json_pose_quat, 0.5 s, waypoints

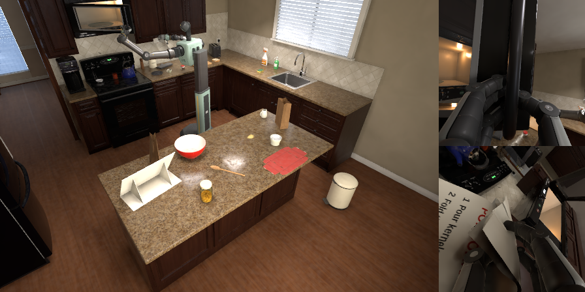R 722 -173 1440, 82 57 -1, -43 64 64, 0, tips 0 -6 142, 23 -4 145, 0 11 151, -23 -6 144. L 571 435 1696, 31 -87 37, -94 -34 0, 0, tips 0 3 140, 23 -4 144, 0 -13 147, -23 10 141. Base. Camera -1996 2550 2303, 43 -68 -59, -85 -53 0
{"right": {"position": [0.722, -0.173, 1.440], "rotation": [0.559, 0.034, 0.711, 0.425], "gripper": 0.000, "thumb": [0.000, -0.006, 0.142], "index": [0.023, -0.004, 0.145], "middle": [0.000, 0.011, 0.151], "ring": [-0.023, -0.006, 0.144]}, "left": {"position": [0.571, 0.435, 1.696], "rotation": [0.477, 0.460, -0.322, 0.676], "gripper": 0.000, "thumb": [0.000, 0.003, 0.140], "index": [0.023, -0.004, 0.144], "middle": [0.000, -0.013, 0.147], "ring": [-0.023, 0.010, 0.141]}, "base": [0.000, 0.000, 0.000]}

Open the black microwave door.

{"right": {"thumb": [0.000, 0.001, 0.139], "index": [0.023, -0.006, 0.144], "middle": [0.000, -0.007, 0.143], "ring": [-0.023, -0.007, 0.143]}, "left": {"rotation": [0.477, 0.460, -0.323, 0.675], "gripper": 0.028, "thumb": [0.000, 0.022, 0.144], "index": [0.023, -0.020, 0.146], "middle": [0.000, -0.028, 0.146], "ring": [-0.023, -0.016, 0.145]}}
